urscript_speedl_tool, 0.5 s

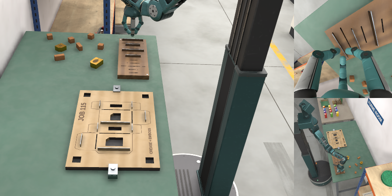R -26 781 1627, 0 100 0, -83 0 -56, 17, tips 0 -17 152, 14 8 152, -15 8 152. Base. Camera 853, 4 59 81, 100 -6 0

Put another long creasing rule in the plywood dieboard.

speedl(in_tool([-0.010, -0.012, 0.003, -0.01, 0.01, 0.04]), a=5)
rq_move(226)
set_thumb([0.000, 0.000, 0.000])
set_index([0.000, 0.000, 0.000])
set_middle([0.000, 0.000, 0.000])
set_base([0.000, 0.000, 0.000])
